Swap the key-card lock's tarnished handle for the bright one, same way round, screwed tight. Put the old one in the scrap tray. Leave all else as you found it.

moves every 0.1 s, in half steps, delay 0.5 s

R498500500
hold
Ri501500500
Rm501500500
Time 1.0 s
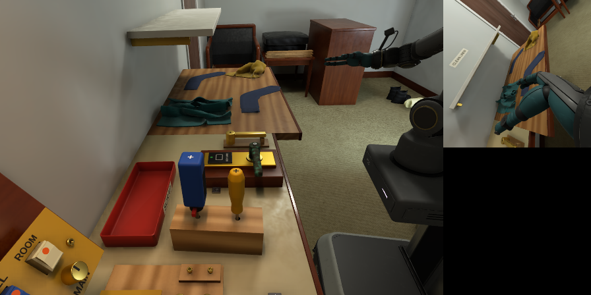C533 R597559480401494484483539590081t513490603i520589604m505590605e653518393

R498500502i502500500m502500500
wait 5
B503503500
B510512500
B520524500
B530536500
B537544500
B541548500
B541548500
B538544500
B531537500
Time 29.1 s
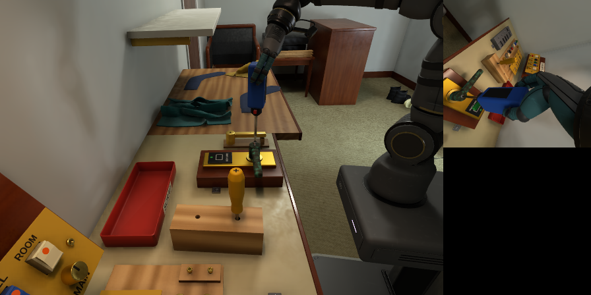C533 R520548405459590513471501404036t514514604i521562605m505562606e608515381

R434500395500490500500
R424504382500488502500
R422506374500488502500
R420506372500488502500
R419506370500486502500
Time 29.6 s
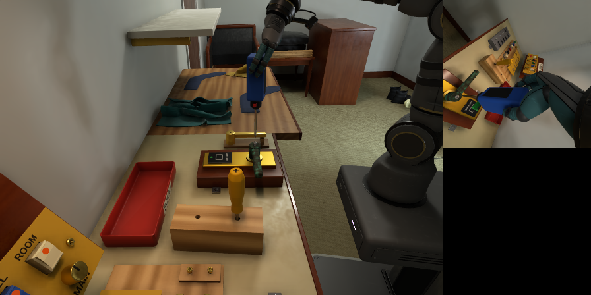C533 R518543402459590513472502404036t514514604i520562605m504562606e607515382

R419506370500486502500
R419506370500486502500
R422508372500488502500
R426510381498488502500
R434514395498490502500
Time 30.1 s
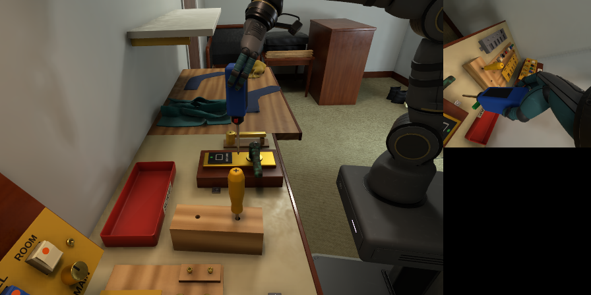C533 R505543381458590511479502402035t514514604i520562605m504562606e601516384

R452522426
R472528456500496500500
R489530483t501538486i498481495
R498526496
R500518500
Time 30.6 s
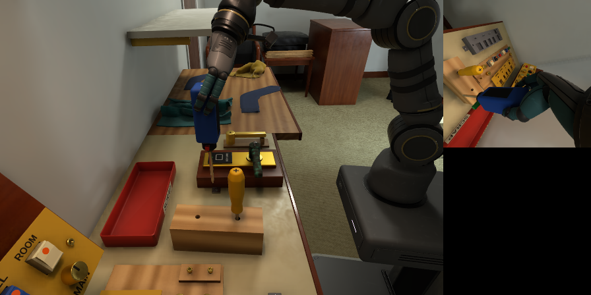C533 R489545356457590508488503401035t514514604i520562605m504562606e585521387

R500508502
hold
hold
hold
hold
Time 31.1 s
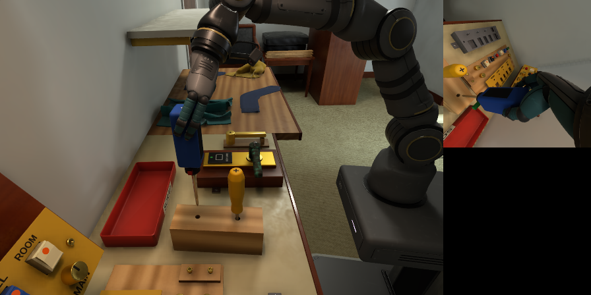C533 R483551346457590506491503400036t513514604i520562605m504562606e577525385

hold
hold
R502496502
hold
hold
hold
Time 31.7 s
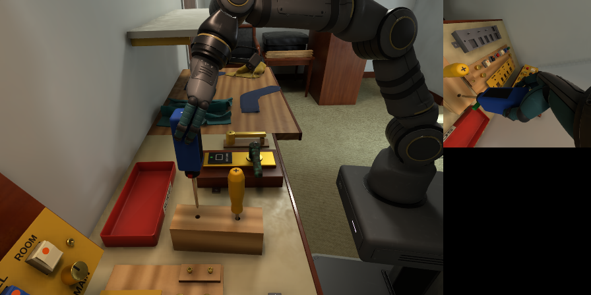C533 R483552346457590506491503400036t513514604i520562605m504562606e577524386

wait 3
R502512502498500502500
R504524502498500504500
R506532502
R504530502
R502530502
R500534500
R502548500
R502558502
R502566502
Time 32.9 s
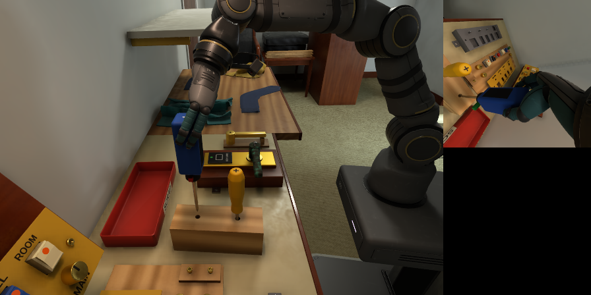C533 R483555346456589506491502400036t513514604i520562605m504562606e579523386

R498580504t506537486m501479491
R498554502
R502534502
R502518502
R502508502t502538486
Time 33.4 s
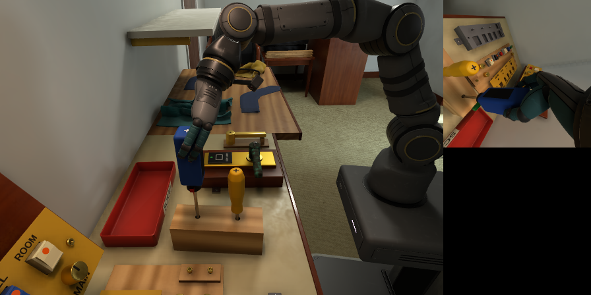C533 R484561345454589505491501400035t511514604i520562605m503562606e581522386

hold
hold
hold
R500498502t500520496i499490498m500489497
Rt500500499i500499500m500499500
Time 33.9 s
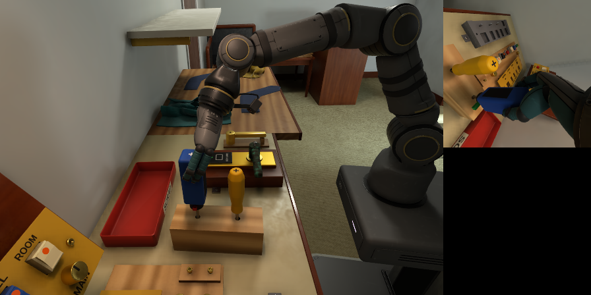C533 R484573346455589506491502400036t514514604i521562605m505562606e580523388

Rt500499500i500501500m500501500
Rt500499500i500502500m500502500
Rt500499500i500502500m500502500
Rt500499500i500503500m500503500
Rt499495500i500507500m500507499
Rt499497500i499505500m500505499
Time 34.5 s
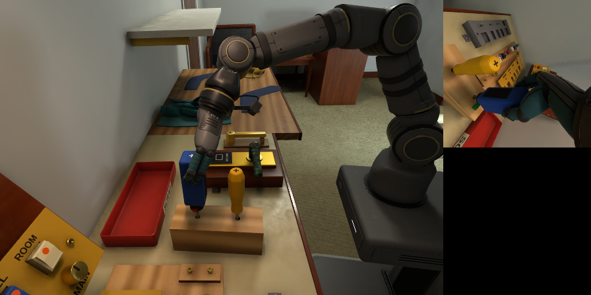C533 R484573346455589506491502400037t514512605i521562605m506562606e580523388

Rt499499500
Rt499501500
R506498502t499496500i500506500m500506500
R514492499t500494500i500508500m500508500
R534480497t500494500i500506500
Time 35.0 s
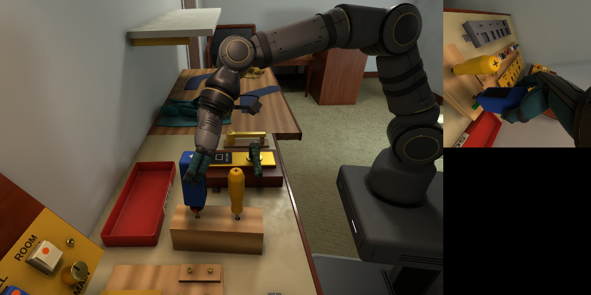C533 R484573346455589506491502400045t514509604i521567606m506567606e580523388

R560466495
R575454504498508498500t500507500i500494500m500493500
R576446524493520492500t500512500i500489500m500488500
R566444547487532487500t500512500i500489500m500488500
R555450566485540483500t500511500i500489500m500488500
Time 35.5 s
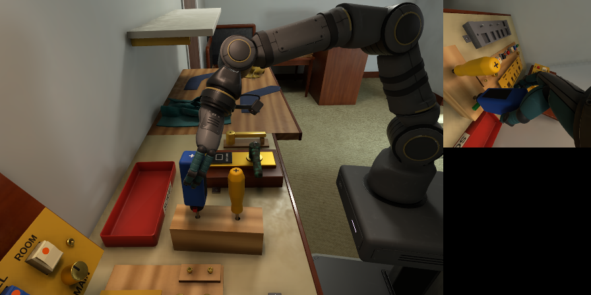C533 R485573346455589506491502400060t513504605i520576606m506576606e581523387

R546464579484542481500t500510500i500492500m500494500
R541482587484544479500t500503500i500494500m500494500
R540502597484544479500t500503500i500495500m500496500
R538520605486546479500t500503499i500496499m500497499
R539534613486546479500t501515496i499492498m499493497
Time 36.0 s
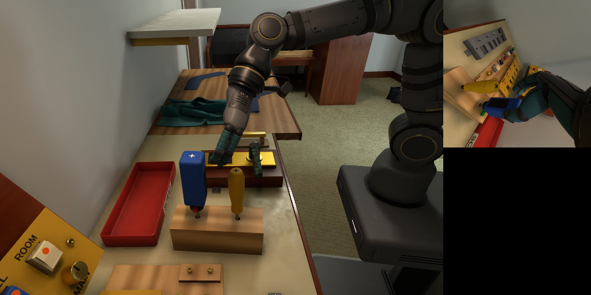C533 R498564349459591507481498402040t513513605i520566606m506565606e595517384

R537544617488546477500t500502500i500499500m500498500
R538552621488544477500t501508498i499496499m500496499
R540558623488544477500t499494502i500503501m500503502
R540562625488544477500m500503501
R540562625488544477500
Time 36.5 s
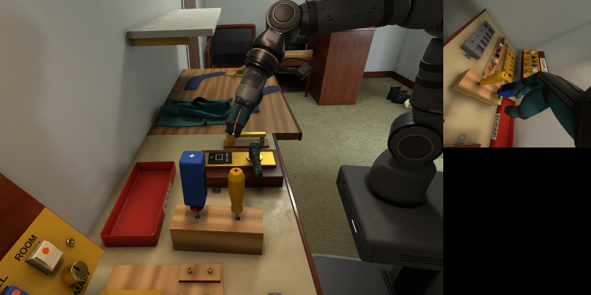C533 R506562366473596507452493412023t513521604i520556605m506557605e606515380

R535564616488540479500t500498500
R530566596491534483500
R519564569495524488500
R511556539497514492500
R505540516
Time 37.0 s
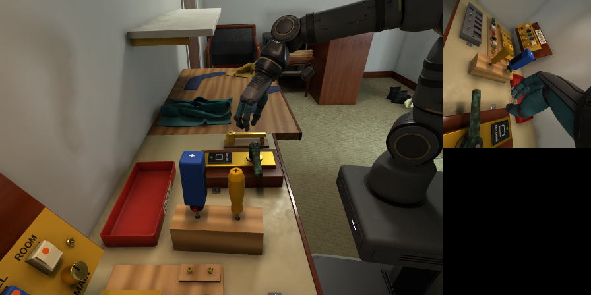C533 R515573390490599504428495431021t513523605i520556605m505556605e608515380

R500524506
hold
hold
R500500500
hold
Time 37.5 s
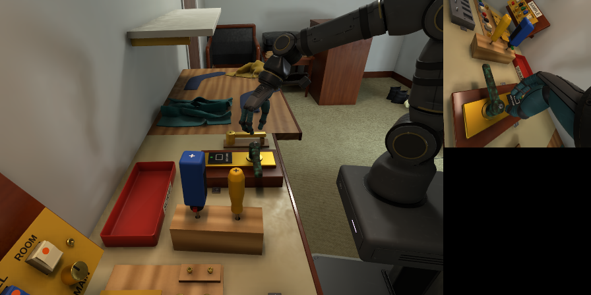C533 R520585405500600500416500446022t513522604i520556606m505557606e605515384

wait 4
R498500500
hold
hold
R498514500
R498528502
R498540502
R500540502t500503500i500497500m500497500
R500530502t500505500i500494500m500494500
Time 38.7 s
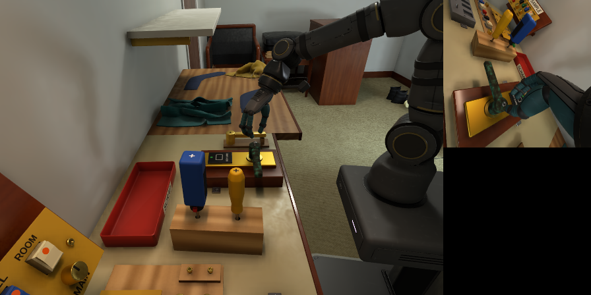C533 R520587405500600500416500446022t513522604i520556606m505557606e604515385

R500520500
Rt500504501i500494500m500494500
Rt500504501i500494500m500494500
Rt500505500i500494500m500494500
Rt500507499i500494499m500494499
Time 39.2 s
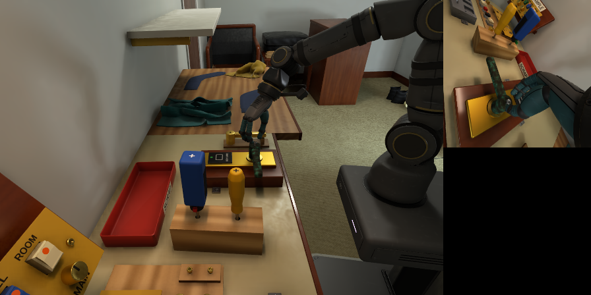C533 R520592405500600500416500446020t513523604i520555606m505556606e603516386

Rt500503499i500498499m500498499
Rt501505498i500497499
hold
hold
R500494502
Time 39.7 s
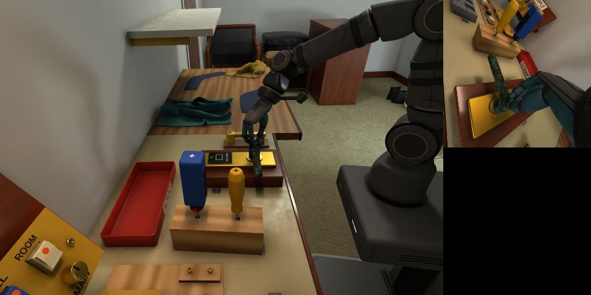C533 R520594405500600500416500446005t513529605i520547606m505547606e602516387

R498488502
R498480502
R498476502
R500470502
R499468508500502500500
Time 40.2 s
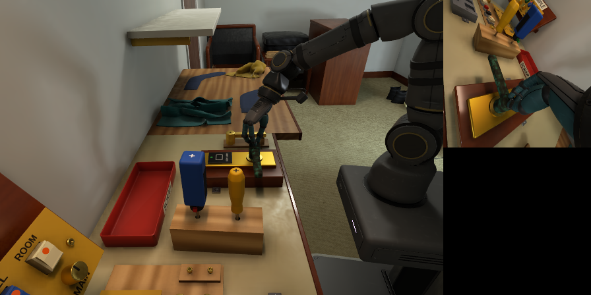C533 R520594405500600500416500446004t513530604i521546606m506546605e602516387

R487478533500508500500
R473490564500518500500
R460508597500528500500
R451518618500534500500e453518566
R448524630500536500500
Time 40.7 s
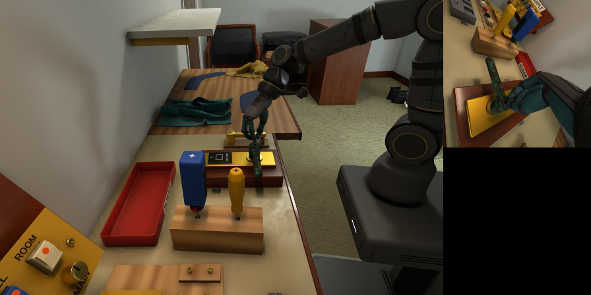C533 R520590405500600500416500446004t513530604i521546606m506547605e603516386

R445526637500538502500
R446526635500538502500
R450528626502536502500
R460536599502528500500
R471542568502520500500
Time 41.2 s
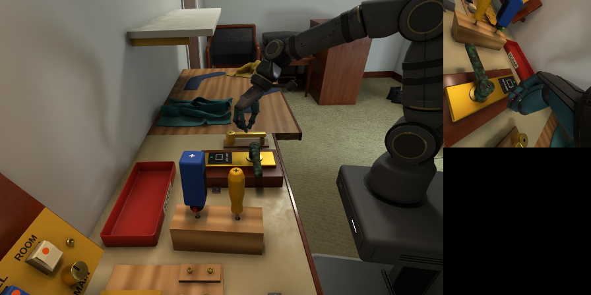C533 R514590419501600500409500459004t513530604i521546606m506547605e599517391

R485544537
R493538517
R498524506
hold
hold
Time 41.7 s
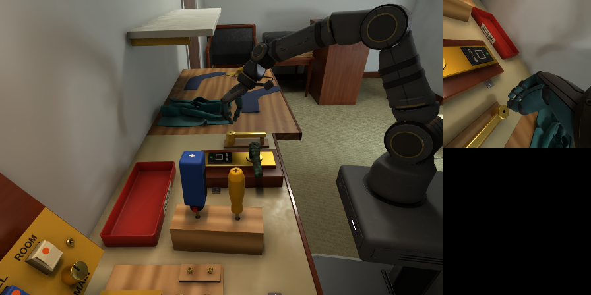C533 R504595443500600500402500480004t513530604i521546606m506547605e589524405

hold
R498500500
hold
hold
R500500500
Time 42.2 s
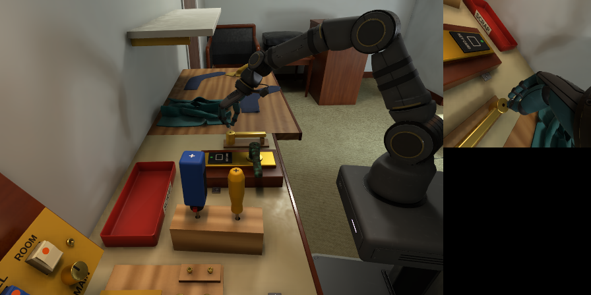C533 R503601446500600500401500484004t513530604i521546606m506547605e586526409

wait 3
R502504502
R504506502
R504510502
R502508502
R500506500
R500504500
hold
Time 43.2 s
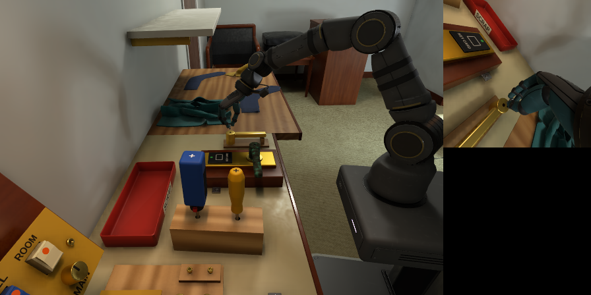C533 R503601446500600500401500484004t513530604i521546606m506547605e586526409

hold
hold
hold
hold
hold
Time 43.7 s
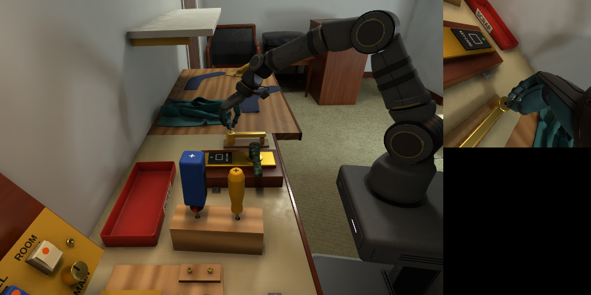C533 R504603446500600500401500483004t513530604i521546606m506547605e586527409

R498502502
R498504502
R498506502
R498506502
R498508500
R500508500
R500508500
R500508500
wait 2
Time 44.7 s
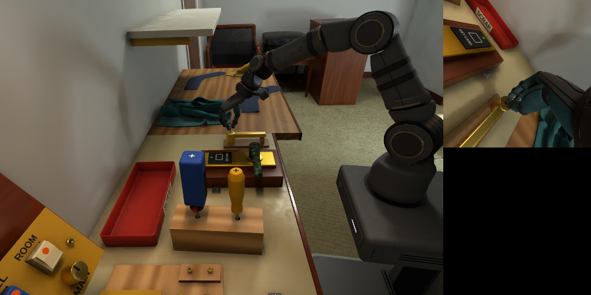C533 R503604447500600500401500484004t513530604i521546606m506547605e586527410

hold
hold
hold
hold
hold
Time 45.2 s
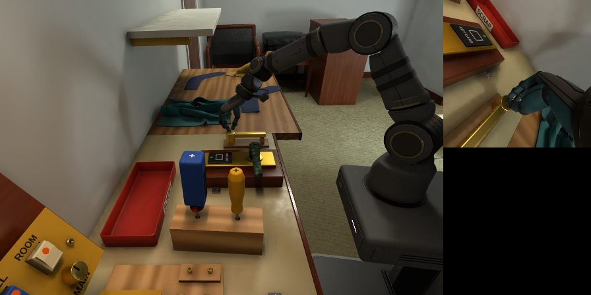C533 R503605447500600500401500484004t513530604i521546606m506547605e585527410

R500502500
R500506500
R500508500
R500508500t501503499
R500504500t500501500i500499500
R500500500t500499500i500501500m500501500
Rt500499500i500501500m500502500
R500496500t500498500i500502500m500503500
R500488500t500498500i500503500m500503500
R500476498
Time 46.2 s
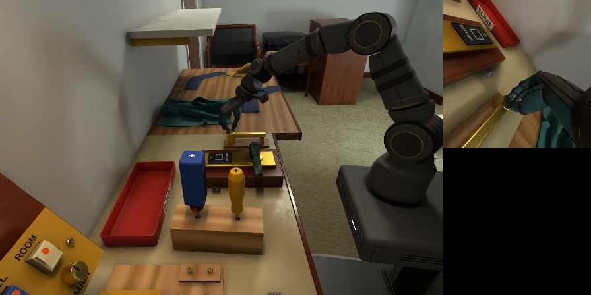C533 R503606447500600500401500483004t513530604i521546606m506547605e585528410

R504458478504502498500t500493500i499509500m500507500
R508446453505506492500t500488500i499513499m500512500
R515440417511510485500t500488500i499513499m500513500
R519440390515514481500t500493500
R524444372519516480500
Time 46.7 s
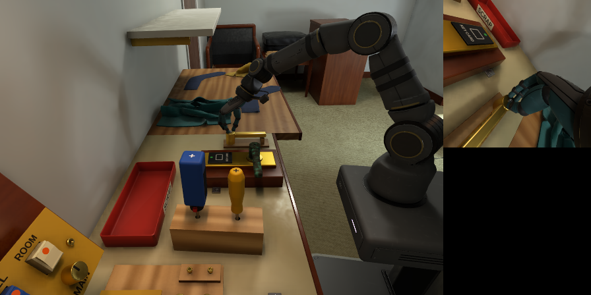C533 R503606447500600500401500484009t513528605i521548606m506549605e585528410

R527448363519516482500
R531454361519516486500
R535462359520514494500
R541472358523512506500
R545484360524508518500
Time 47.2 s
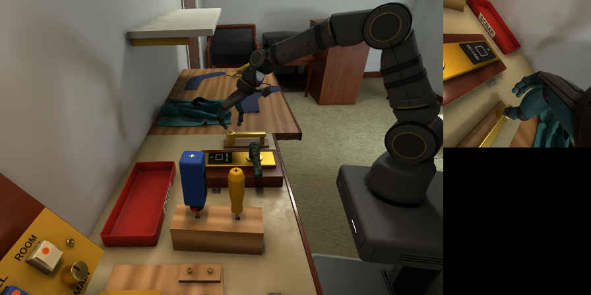C533 R506596434508600506401508489035t512515605i520563605m506564605e591520396

R546502374522504524500
R542518396520502526500
R529530436
R516532471507500511500
R506524494
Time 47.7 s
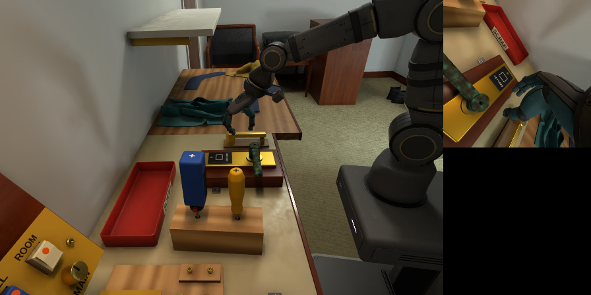C533 R512589411515597517401515499037t512515605i520564605m506564605e602516384

hold
hold
R498502502
hold
hold
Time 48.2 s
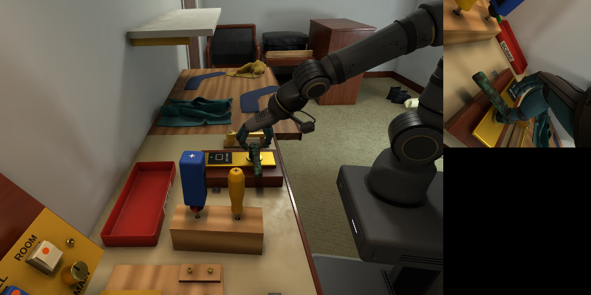C533 R519592393501595530400500503037t512515605i520564605m506564605e616516375

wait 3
R500512506500502500500
R501524510
R501532514
R501532514t500504500i500498500m500497500
R503526512t500507500i500496500m500495500
R501518508i500496500m500495500
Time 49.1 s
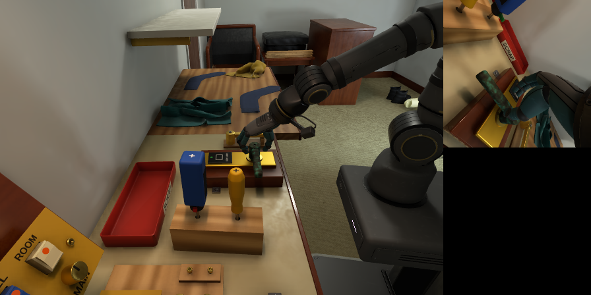C533 R519593393501596530400500502037t512515605i520564605m506564605e616516375

R500510504t500505500i500496500m500495500
Rt500505500i500496500m500495500
Rt500505500i500496500m500495500
Rt500504500i500496500m500495500
Rt500499500i500496500m500495500
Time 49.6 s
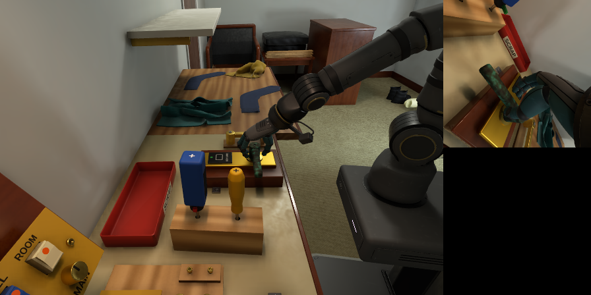C533 R519598395501595530400500503029t512519605i520561605m506561605e613515376

R498500502i500496500m500499499
Ri500496500m500500499
Ri500496500
Rt501508498i500498499m500497499
R500496502t502517495i499495498m499492498
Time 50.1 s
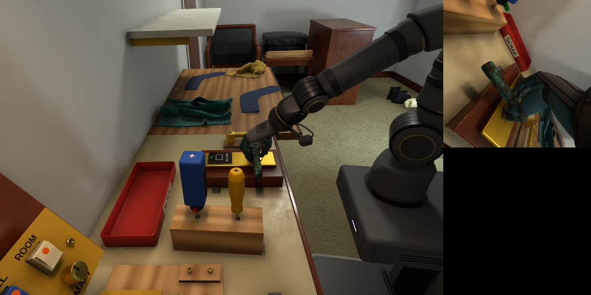C533 R519599395501595530400500503019t513524605i520556605m506555606e613515376

R500490502t502525491i498491496m499489496
R500480502t502525491i498489496m499489495
R498470502i498488496m499488495
R498460500t502523491
R498450500
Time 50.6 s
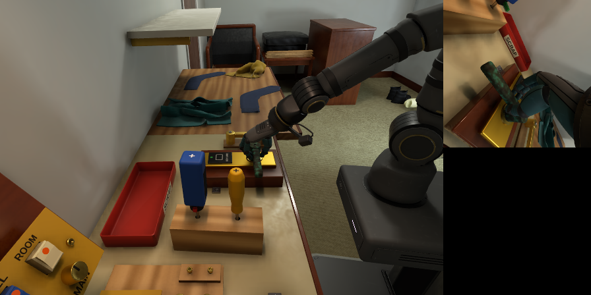C533 R519599395501595530400500503018t513523605i520552605m506553605e613515376

R494436500
R486430499
R452448496504496500500
R413474493506494500500
R381502489508490499500
